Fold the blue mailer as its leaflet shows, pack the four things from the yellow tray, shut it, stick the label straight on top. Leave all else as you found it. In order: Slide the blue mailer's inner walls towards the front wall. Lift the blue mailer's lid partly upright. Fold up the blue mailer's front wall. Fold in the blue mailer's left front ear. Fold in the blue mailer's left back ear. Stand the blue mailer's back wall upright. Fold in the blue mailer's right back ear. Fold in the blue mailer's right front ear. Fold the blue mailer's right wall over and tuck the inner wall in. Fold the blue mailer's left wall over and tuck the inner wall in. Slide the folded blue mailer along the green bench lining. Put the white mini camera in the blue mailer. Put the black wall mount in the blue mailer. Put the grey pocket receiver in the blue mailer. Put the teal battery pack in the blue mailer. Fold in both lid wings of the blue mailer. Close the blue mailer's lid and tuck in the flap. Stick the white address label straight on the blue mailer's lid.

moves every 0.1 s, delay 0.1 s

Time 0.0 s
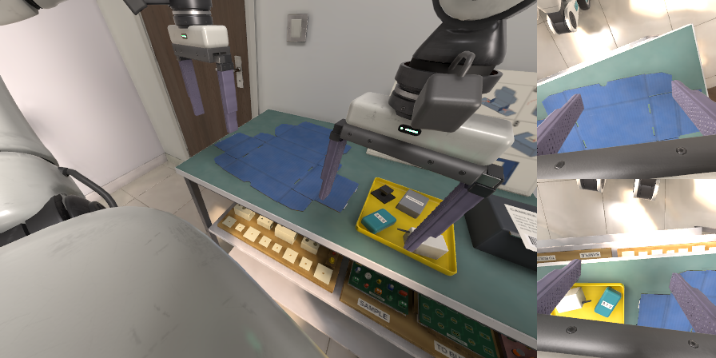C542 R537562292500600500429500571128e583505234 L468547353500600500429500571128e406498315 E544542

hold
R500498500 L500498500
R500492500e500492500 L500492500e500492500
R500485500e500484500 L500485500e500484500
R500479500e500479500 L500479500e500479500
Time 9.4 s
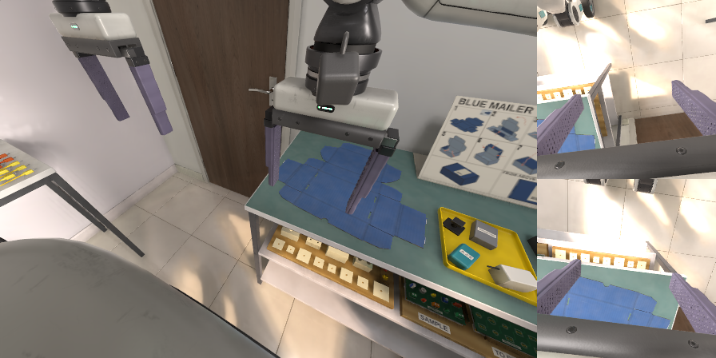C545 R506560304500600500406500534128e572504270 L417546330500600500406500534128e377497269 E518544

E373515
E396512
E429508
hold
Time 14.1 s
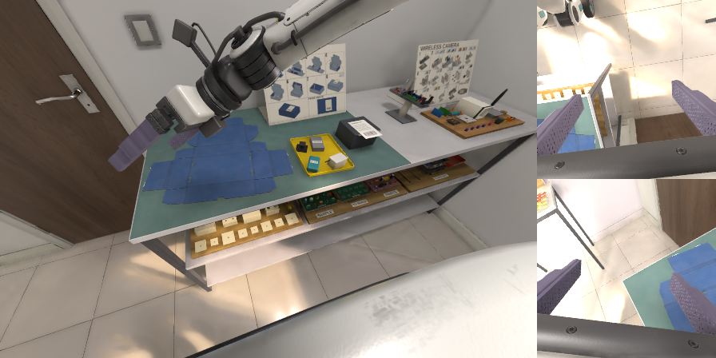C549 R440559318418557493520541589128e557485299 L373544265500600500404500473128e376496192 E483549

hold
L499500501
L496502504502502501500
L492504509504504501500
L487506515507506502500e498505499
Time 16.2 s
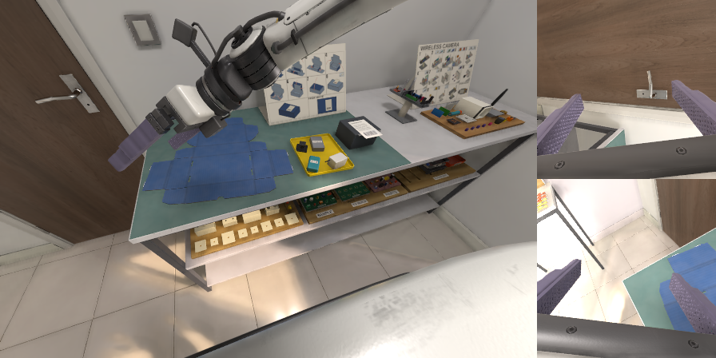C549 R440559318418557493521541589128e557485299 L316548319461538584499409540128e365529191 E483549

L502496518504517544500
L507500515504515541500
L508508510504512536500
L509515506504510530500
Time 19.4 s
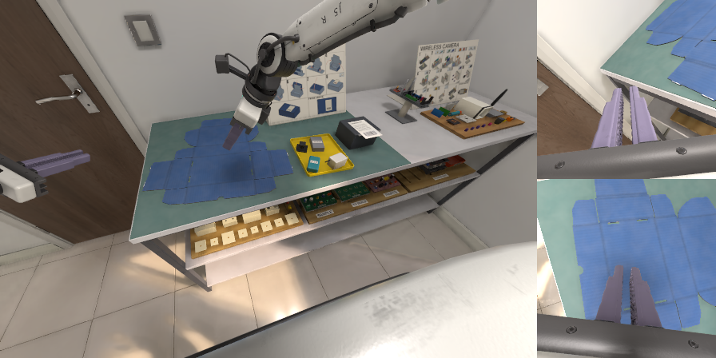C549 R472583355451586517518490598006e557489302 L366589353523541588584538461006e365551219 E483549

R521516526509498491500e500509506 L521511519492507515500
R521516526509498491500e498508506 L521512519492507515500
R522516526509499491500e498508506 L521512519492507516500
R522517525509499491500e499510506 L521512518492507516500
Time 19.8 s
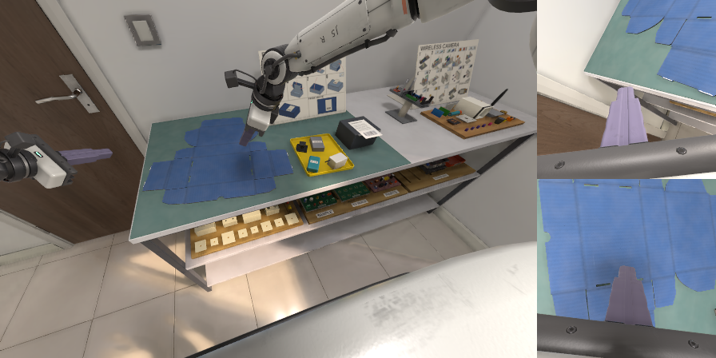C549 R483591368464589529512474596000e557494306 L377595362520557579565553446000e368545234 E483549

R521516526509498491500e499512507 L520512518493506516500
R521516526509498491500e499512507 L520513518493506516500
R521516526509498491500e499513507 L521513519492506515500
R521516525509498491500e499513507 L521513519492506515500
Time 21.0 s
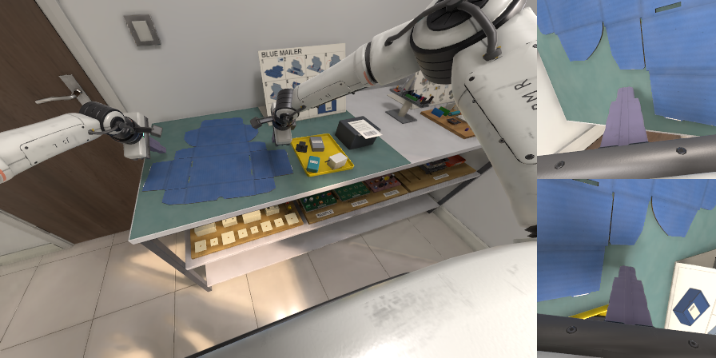C549 R508610397493582557489442581000e557512314 L401610382493582557511558419000e396540271 E483549

hold
R500502500 L500502500
R499511499e502510503 L499510500
R498519499e503518505 L498519499
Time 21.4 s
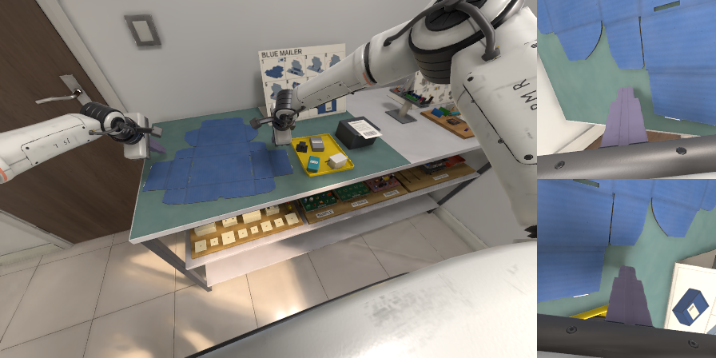C549 R508611396493582557489442581000e557512315 L401611382493582557511558419000e396540271 E483549

R500520499e505519505 L499521498
R500515498e507516504 L500516497
R501508494e509509502 L500508494
R502504491499499500500e509502500 L501504489
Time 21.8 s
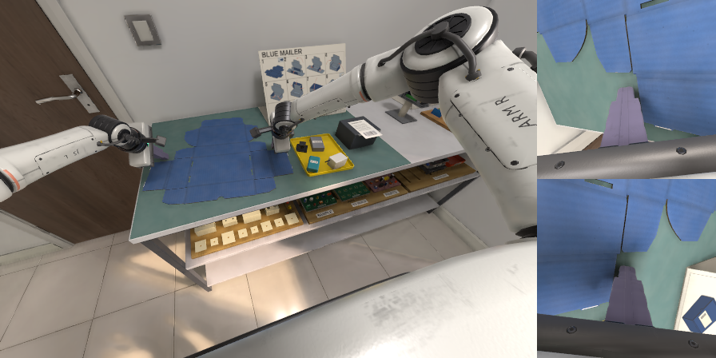C549 R507618396492581558490442581000e560520317 L401617381493581558511558419000e395544271 E483549

R503504487499498500500e513500499 L504504479499498500500
R503504483499496500500e516500499 L506504470499496500500
R504504481498495500500e518502499 L507504467498495500500e482487483
R504504482498496499500e519505499 L507504468498496500500
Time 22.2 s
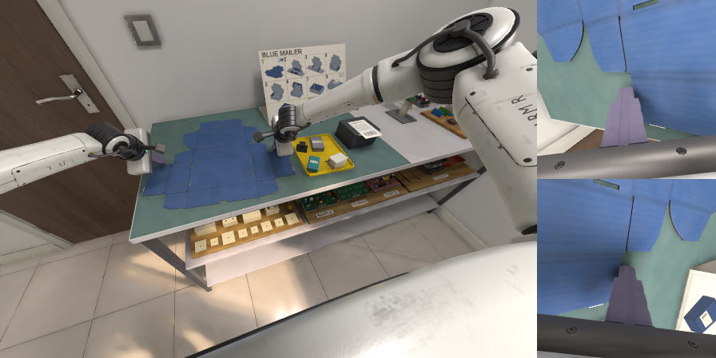C549 R508617390489581557486442580000e566520316 L403617371490581558514559420000e388539265 E483549

R504504482498496499500e520508499 L508504468498496500500
R504504481499496500500e522508498 L508504467498496499500
R505504480499496500500e523509497 L508504467498496499500
R505505480498496499500e521511497 L508504467499496500500
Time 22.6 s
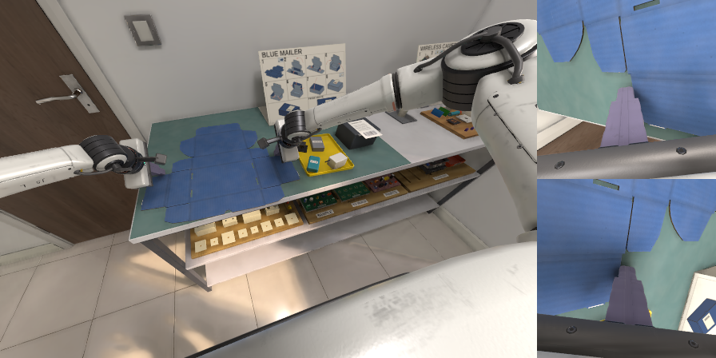C549 R510617384486581557482441579000e573522315 L405617359487581557519558421000e382537259 E483549

R505505481498496499500e520509496 L508504467499497500500
R505504479499496499500e518509496 L508504467498497500500
R506504475 L508504468
R507505470 L508504468
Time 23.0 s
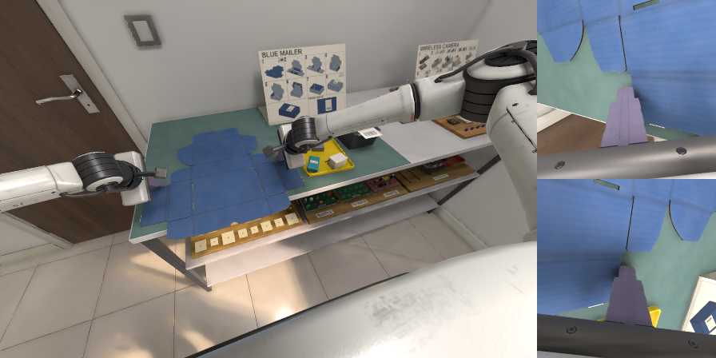C549 R512617374484581557477441578000e584527313 L409617344484581556522558422000e376536251 E483549

R508505467 L508504467
R508505468 L508504468
R506505475 L506504475
R504504483 L504504484
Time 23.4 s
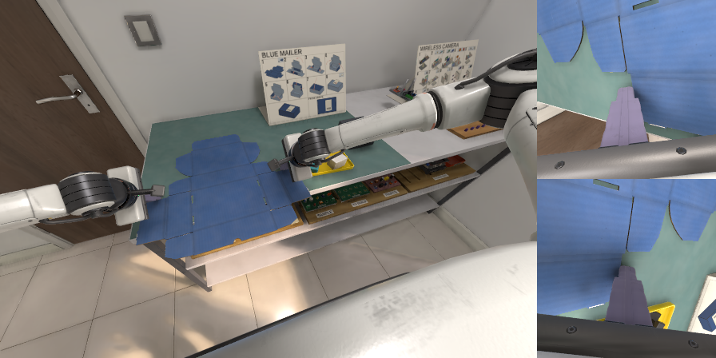C549 R514617363484581557477441578000e590527311 L411617332484581556522559422000e372536245 E483549

R502504490 L502504492
L501504496
hold
hold
R499498503 L499498503
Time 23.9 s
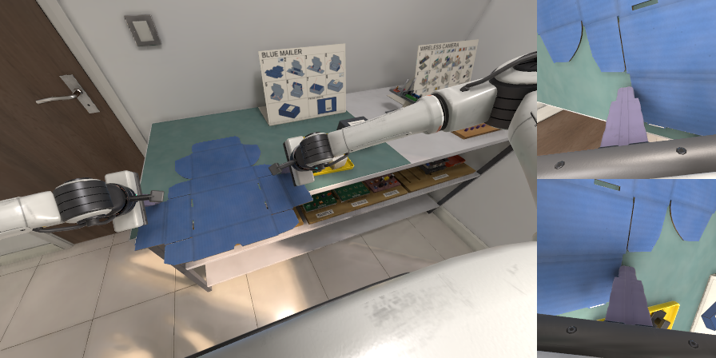C549 R515617361484581556477442578000e590527310 L412617331484581556522558422000e372536244 E483549

R498491506499498499500 L498492508499499498500
R494480501501493496500 L498488509498496492500
R491475490502488492500 L499488506496493487500
R487479482503485490500e495489500 L499489505496492484500
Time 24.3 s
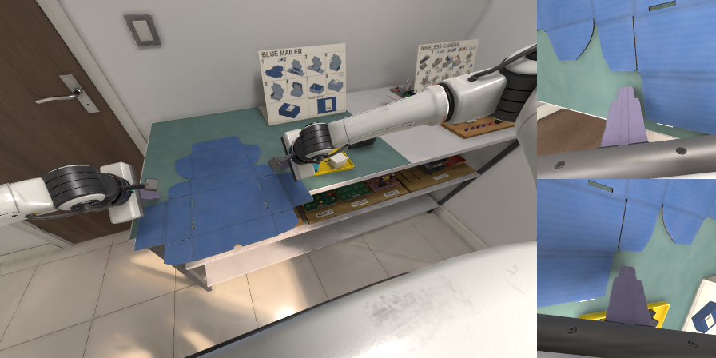C549 R513611361483582555469442576000e590524310 L411614333488584553530554421000e372535244 E483549

R486486477503485489500e492493502 L499490505496492483500
R486494475503485489500e488493504 L499490505496492483500
R486498476503485490540e485491504 L499490505496491484500
R487502474503485490540e482491504 L500491505496491484500
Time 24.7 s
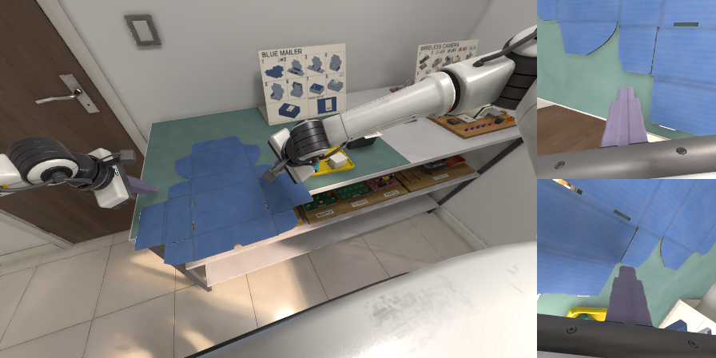C549 R506606350484582555441447561000e585519311 L411609336506589545555535424000e371533241 E483549

R486503472503485490540 L500491505496492483540
R485503471503485490540 L499491505497492483540
R485504470503485490540 L499492505497492484540e499500497
R485505471503485490540 L500492506496492484540
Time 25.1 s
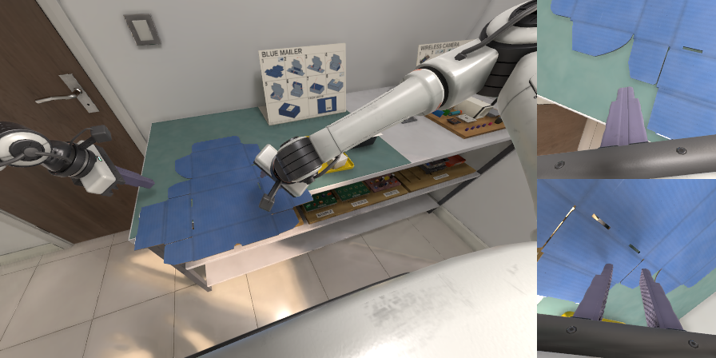C549 R499607337484582555421456542058e575515313 L411605338523588542570515430014e370534240 E483549

R485504471503485490540 L501492507496492483540
R485504470503485490531 L502493506496492483540
R484504470503485490500 L501493506496491484540
R485504471503485490500 L501493507496491484540
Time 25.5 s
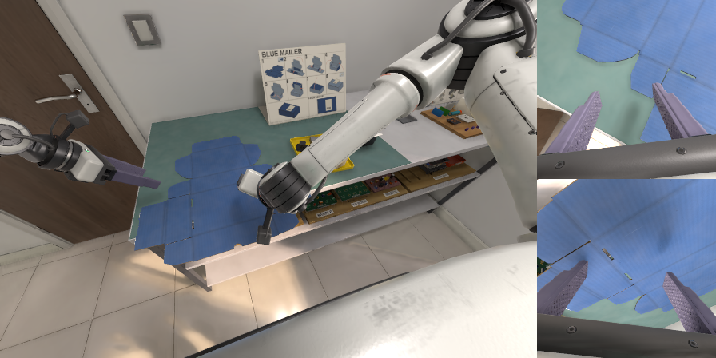C549 R492609324484582555408468520110e560514315 L411601341539583540580491440094e370537241 E483549

R485504471503485490500 L502494507496492483534
R485504471503485490500 L503495508496492483500
R485504470503485490500e460493492 L502495508496492484500
R485504470503485490500e460494490 L502495508496492484500
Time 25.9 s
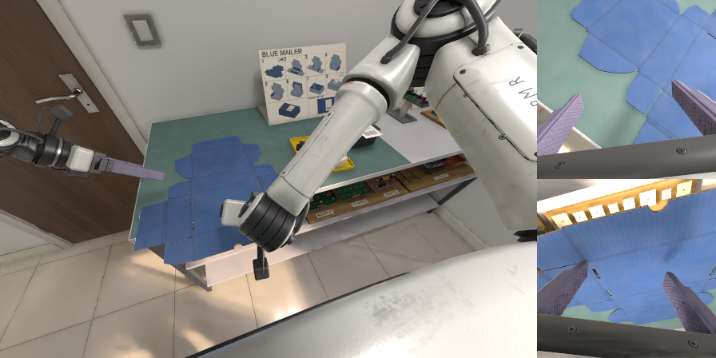C549 R485611311484582555402482497110e543512313 L412599344555574540581466452128e371541243 E483549

R485504471503485489500e462498489 L503495508497491484500
R484504471502485490500 L503495509497491483500
R485504473502486491500 L502495509496492483500
R491510484502491494500 L502496508496492484500
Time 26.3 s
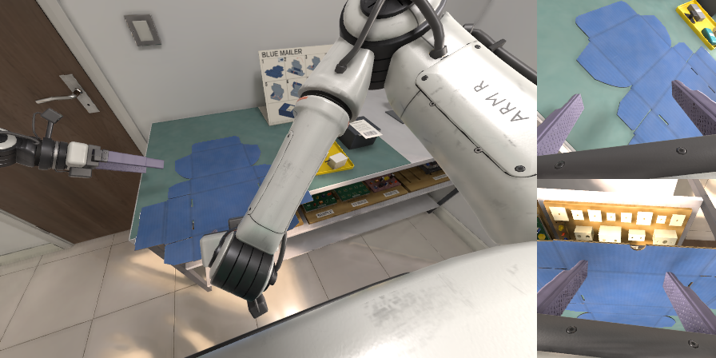C549 R478612299484582555403498474110e527512308 L413596348567561543575443465128e373546244 E483549

R497518495 L503497508496491484500
R500521501 L503498508496491484500
R500519502 L503498508496492483500
R500511501 L502498508497492483500
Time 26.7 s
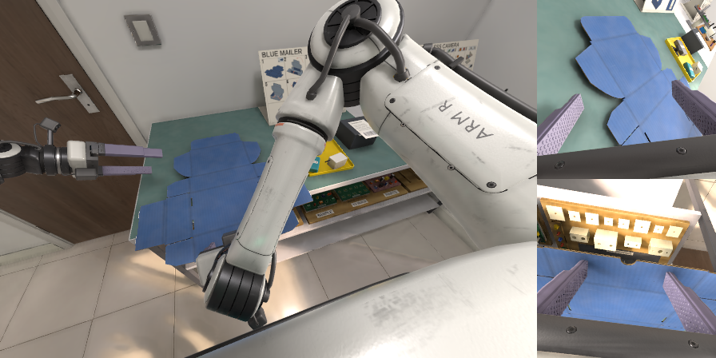C549 R477621298484582555404500472109e522518308 L415595352574546549561424479128e374551245 E483549

R500504500 L502499508496492484500
L503500509496491484500
L503501510496491484500
L501504510496491484500
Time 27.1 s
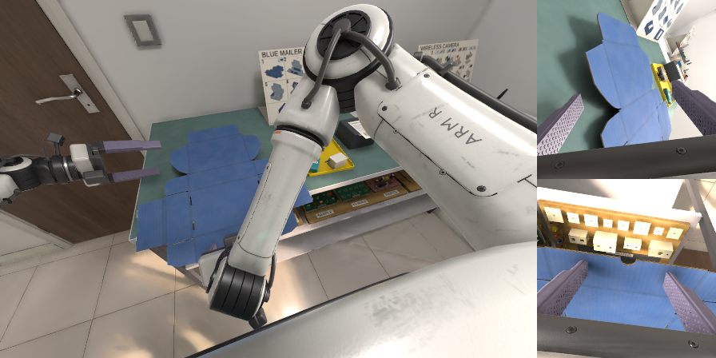C549 R477622298484582555404500472110e522518308 L416595355577531556542410491128e376557245 E483549

L501506509497492483500
L502508508497492483500
L501507507496492485500
L501506505498495491500
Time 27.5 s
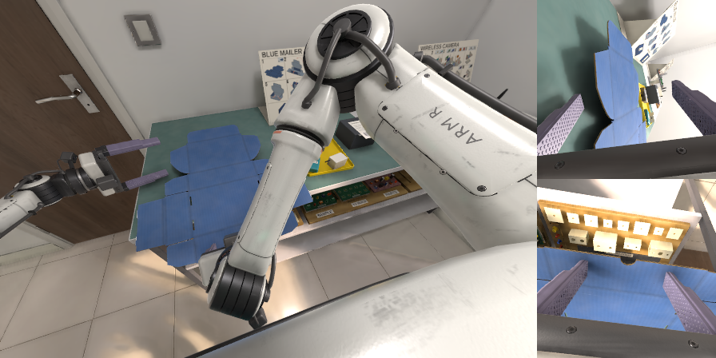C549 R477621298484582555404500472110e522518308 L416598359575516564519402501128e379565245 E483549

L500505502
L500503500
hold
hold
hold
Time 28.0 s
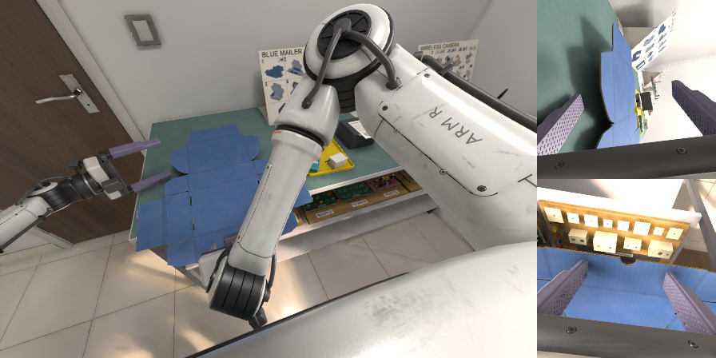C549 R477621298484582555404500472110e522518308 L417599359575514565517401502128e380567245 E483549

L516500505
L533500510
L540500512
R500498502501500500500 L535500511
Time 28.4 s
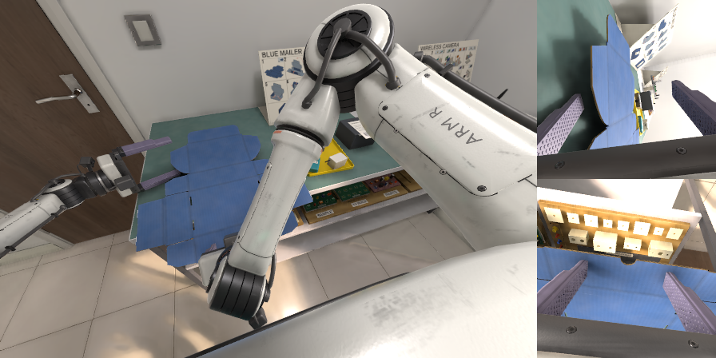C549 R477621298484582555404500472110e522518308 L426599362575514565517401501128e381567246 E483549

R498486509505500502500 L521500507
R495474518510500503500 L507500502
R492477528513500504500
R489486534515500505500
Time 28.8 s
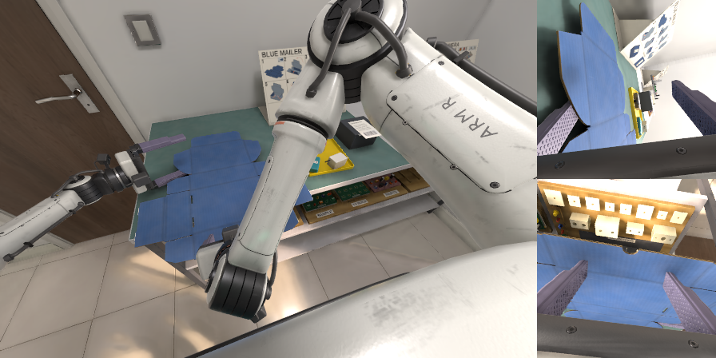C549 R476614304481575563404500471110e522515307 L434599364575514565517401502128e383568248 E483549

R488492538516500505500e493506498
R487496538515500505500e497517504 Le499497501
R488503538513500504500e498522505
R489511536512500504500e497526505
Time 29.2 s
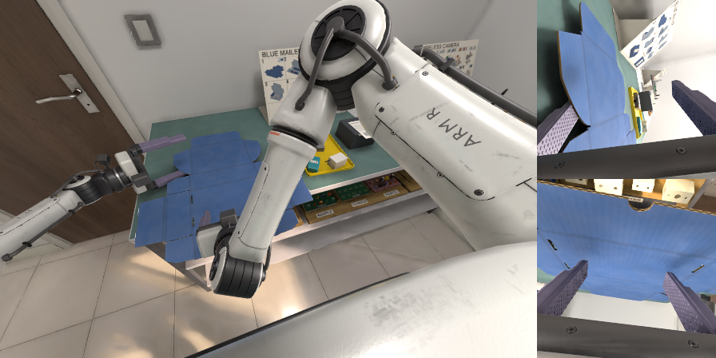C549 R471611321477558578404500472110e521517307 L434599364575514565517401502128e383568248 E483549

R493516522e500530505
R498518507502500501500e502523505 L500499499501500500489
R501513500e499514501 L501493495507502500500
R501512496e500506501 L501487490514504501479
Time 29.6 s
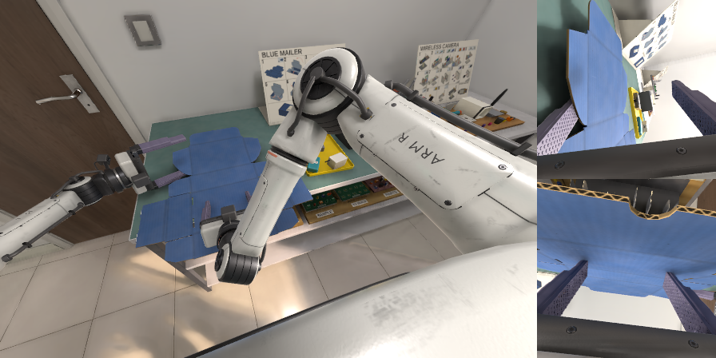C549 R468616330475548584404500472110e520528309 L434599364575513565517401499128e382568248 E483549

Re501504501 L501489488517506501500
L501489488518506501483
L501491489517506502500
L501493489517506503489
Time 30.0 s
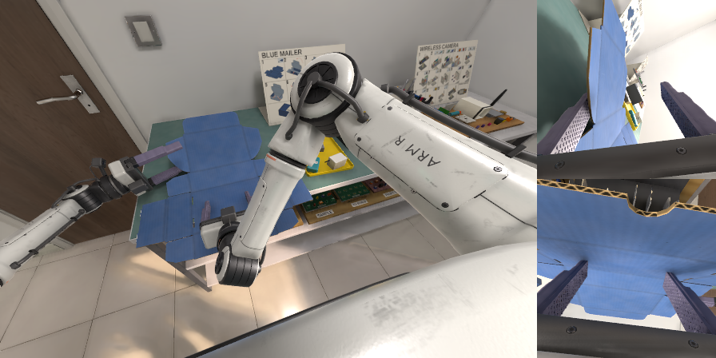C549 R468615330475546585404500472110e520529309 L434594358581496559517406470097e385574247 E483549

L501494489517507504500
L501495489517507504488
L501495489517507504500
L502496489516507505489
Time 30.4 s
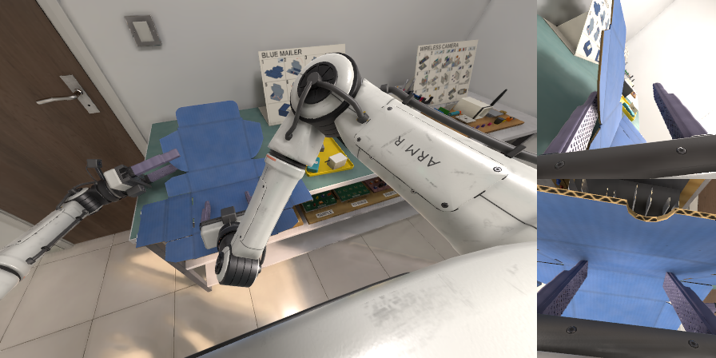C549 R468616330475546585404500472110e520529309 L435592352587486548518419445075e389576251 E483549

L502497489516506505500
L502498489516506506488
L503499489516505508500
L503498489516504509489
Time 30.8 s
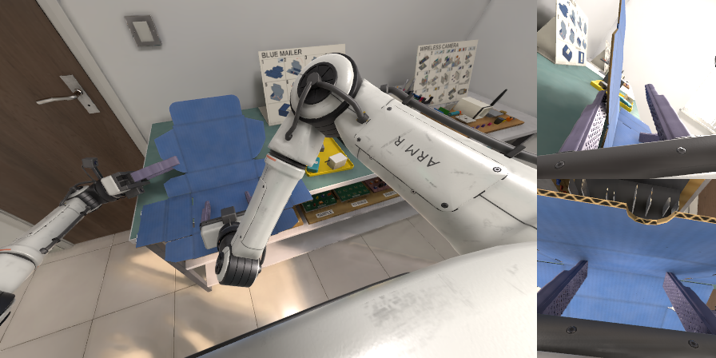C549 R468616330475546585404500472110e520529309 L436591347592484537519437425054e393575255 E483549

L503499489515504509500
L503499489515503509496
L504500490515502510500
L503501490514503510500
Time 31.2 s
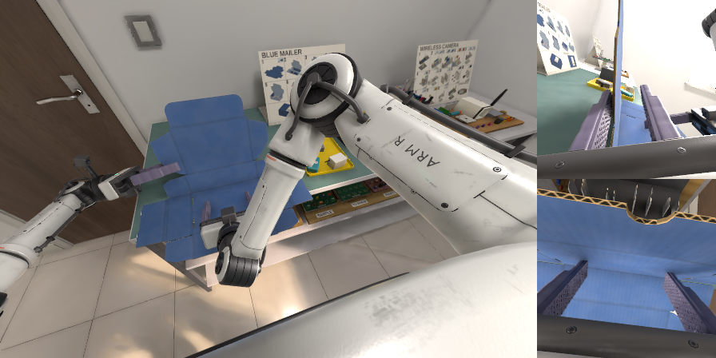C549 R468616330475546585404500472110e520529309 L437590343595490529523460411040e390574253 E483549

L503501489514503511500
L504501487514502512500
L504501486513502512500
L504501485512502512500
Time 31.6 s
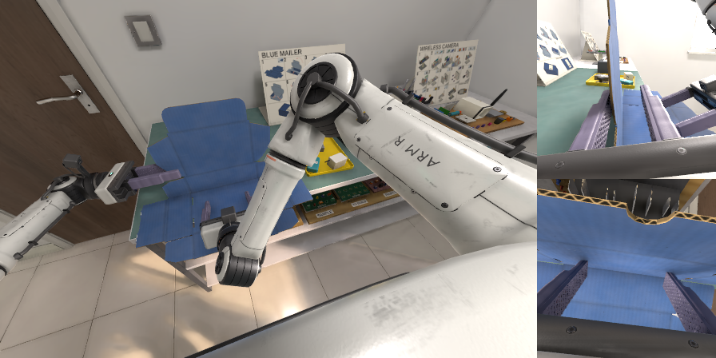C549 R468616330475546585404500472110e520529309 L439590337597501525525485404040e385572248 E483549

L505502483511501513500e480490477
L506503480509500514500
L507506475506500516500
L509510470504500516500
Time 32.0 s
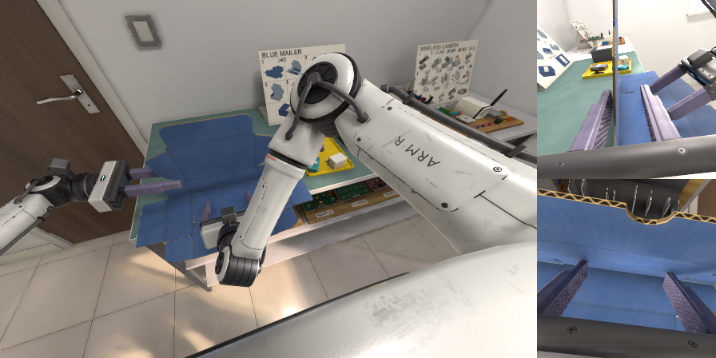C549 R468616330475546585404500472110e520529309 L442591328595518526525505403040e375567237 E483549

L511519464505500511500
L511525463507500505500
L507518476505500502500
L501505494
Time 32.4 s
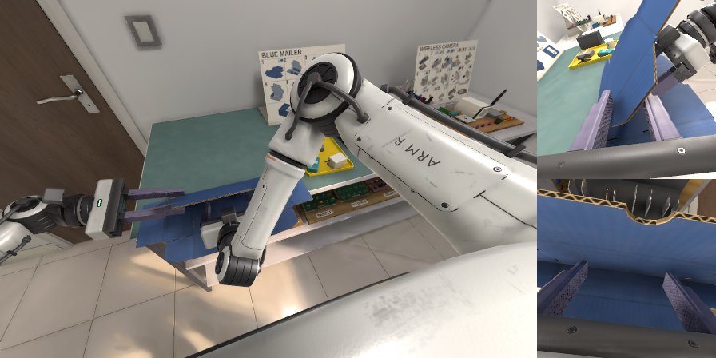C549 R468616330475546585404500472110e520529309 L445598315592526529525517405041e370566223 E483549

L491492510
L480483522
L470483525
L464488522
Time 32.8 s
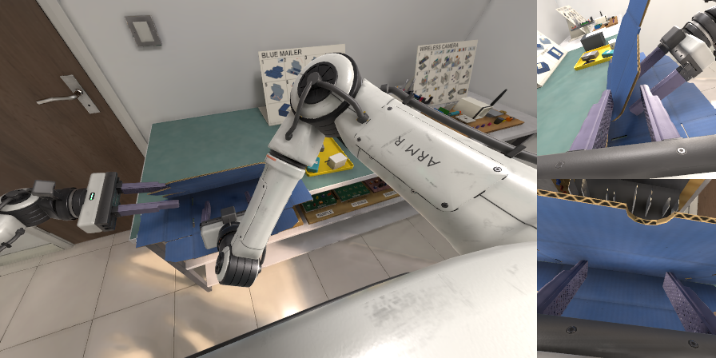C549 R468616330475546585404500472110e520529309 L438593322592526528525517405040e371565229 E483549

L461493518
R502512497494500498500 L462498512499499499460
R502513498488500496500 L473506490496496495500
R502514498482500494500 L487512469492492491500
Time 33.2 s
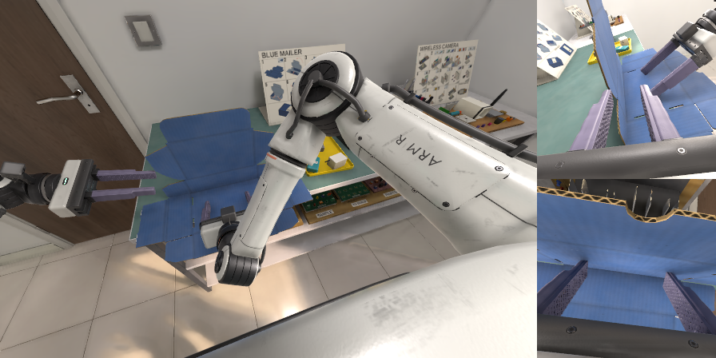C549 R468616330476551583404500472110e522527310 L423591324592524530527513405040e372564231 E483549

R502514497479499493500 L504514462490489490500e487496446
R503514497478499493500 L519513465489489490500e490491451
R503514497479500493500 L528514467489490489500e494490458
R502515497479500493500 L531514468490491489500
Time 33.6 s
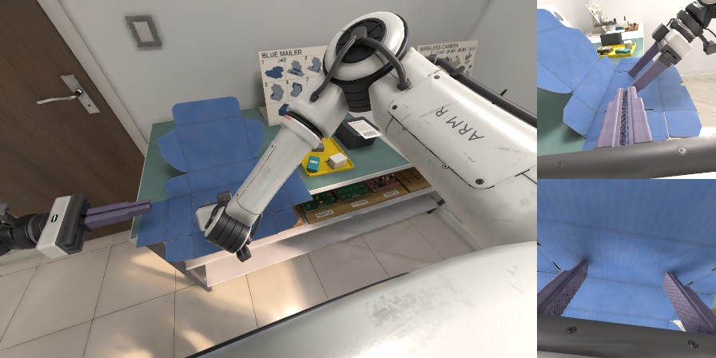C549 R468616331481572566404500472110e531519312 L429597308589516542543493410000e367561209 E483549

R502515496479499493500 L532514468490491489500
R502515496480500493500 L533513468489490489500
R502515496480500493500 L533513468489490489500
R502514496480500494500 L532513468490490490500
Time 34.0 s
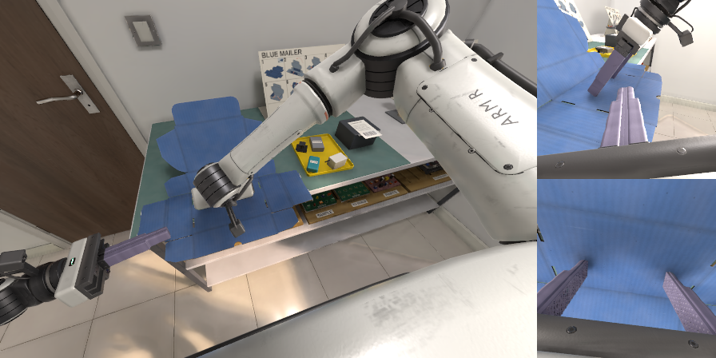C549 R468617331487589544404500472110e538516314 L443603293584510554554471421000e366557197 E483549

R502514497481500494500 L532513469490491490500
R502514497482500494500 L532515471490491490500
R501514497482500494500 L531522480492493492500
R501514497483500494500 L529530492495495495500
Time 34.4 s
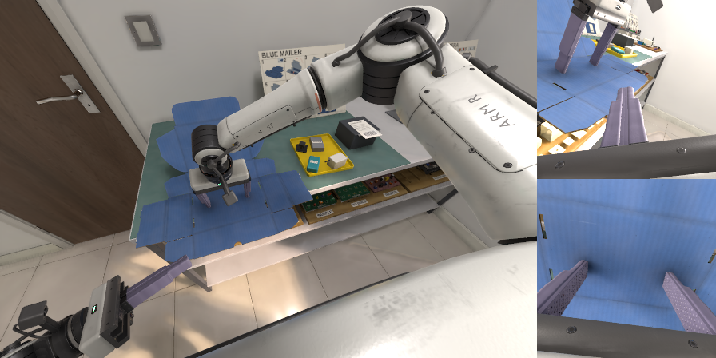C549 R468618331495598518404500472109e540521315 L457610281577507564559453434000e369560190 E483549

R501513497489500497500 L524536507498498497500e516542506
L518537519499500499500e516541517
L508526533e511531525
L499513540
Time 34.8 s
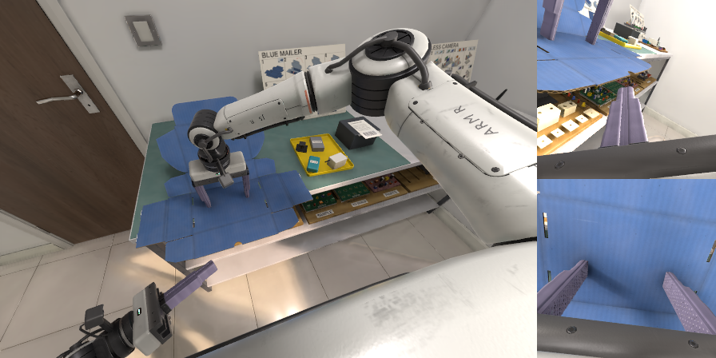C549 R468618331497600509404500472109e539524316 L465623286576506565559450436000e375574193 E483549

L496505528
L498501510
hold
hold
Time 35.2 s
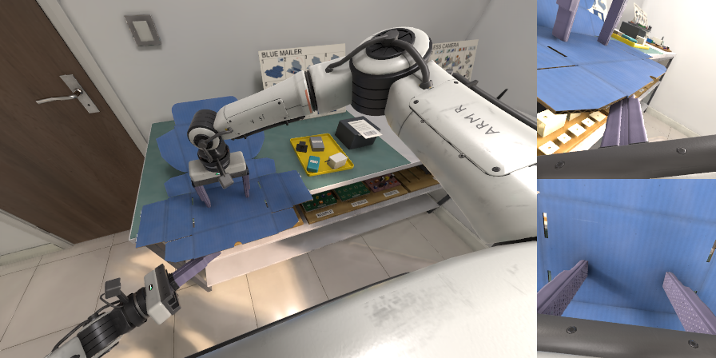C549 R468618331497600509404500472109e539523316 L464625295576507565559450436000e376580200 E483549

L500492499498502502500
L501481499496504505500
L500475501495505507500
L500472503496506507500
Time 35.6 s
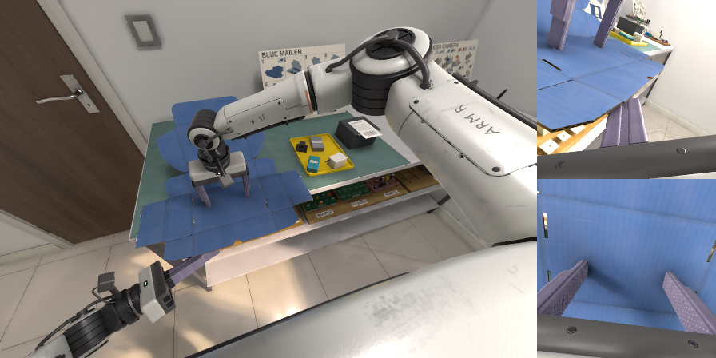C549 R468618331497600509404500472109e539523316 L465618295578515561559451436000e372571202 E483549

L499474507497507509500
L497478510499508511500
L496481514500508512500e490470523
L494485519500507512500e493472525
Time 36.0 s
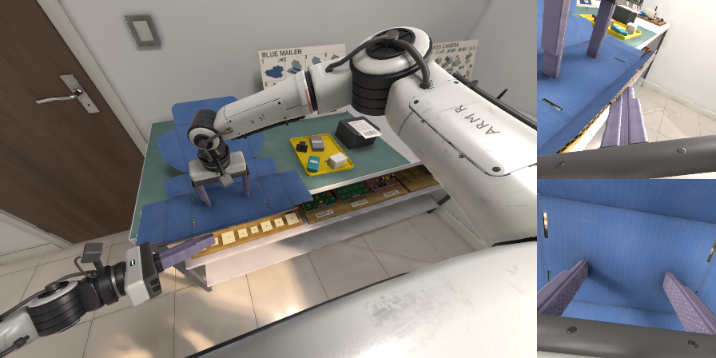C549 R468618331497600509404500472109e539523316 L464609298581529551559459430000e366557211 E483549

L492488523501507512500e496474528
L491492528503508513500e499479530
L490499531504508513500
L490506531504508512500
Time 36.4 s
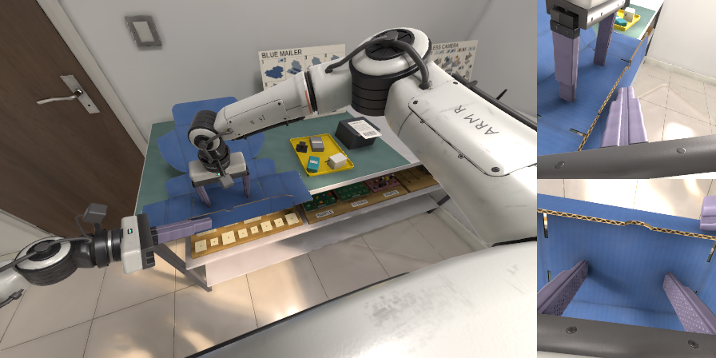C549 R468618331497600509404500472109e539524316 L461606308580543542556472422000e365548224 E483549

L491511528504508512500
L493509520504505508500
L496503510502500502500
L500497498500494495500
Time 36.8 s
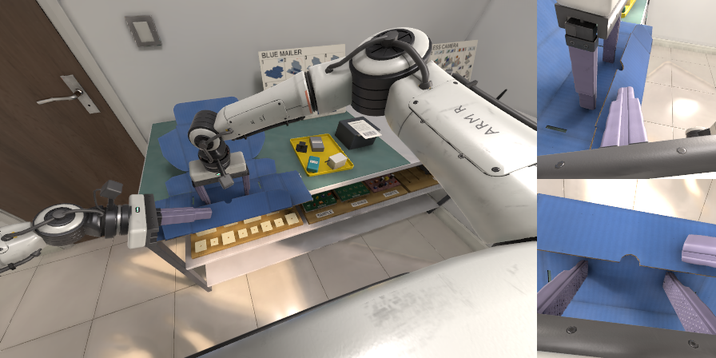C549 R468618332497599510404500472109e539524316 L459608314579550537551480416000e367547232 E483549

L503492487498490490500
L507495476496489487500
L509501472496490487500
L508507476497492488500
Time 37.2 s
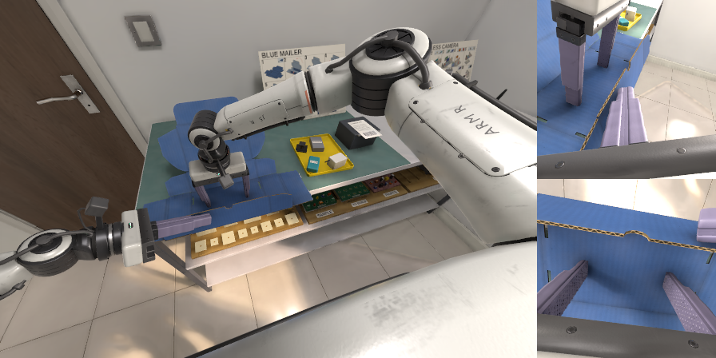C549 R468618331497599510404500472109e539524316 L462606304580538546559467426000e365551219 E483549

L506510482499493488500
L501510484501495492500
L490506482504498501500
L482502482506501509500
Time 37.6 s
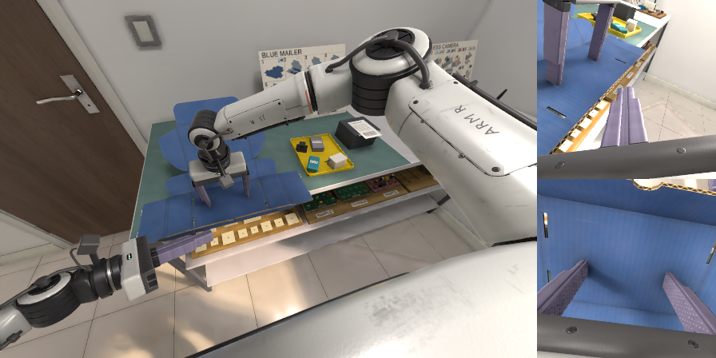C549 R468618331497600510404500472109e539524316 L461609296579530553561463430000e366557206 E483549

L477503485507503512500
L475505489508503513500
L475508493508503513500
L475509495507503512500
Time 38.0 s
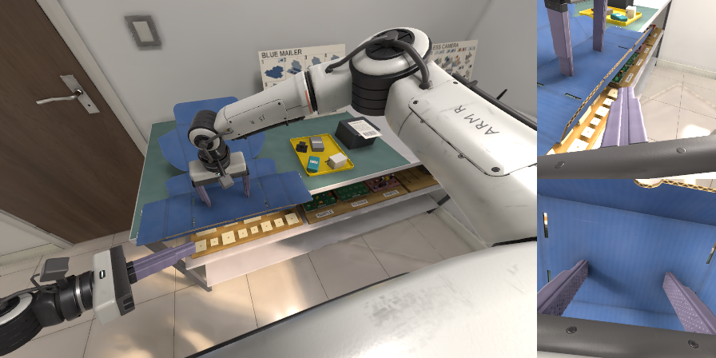C549 R468618331497599510404500472109e539524316 L451611290575538554563484424000e365549198 E483549

L473510496507502512500
L473507500506502511500
L476497511503503506500
L480489523501504501500
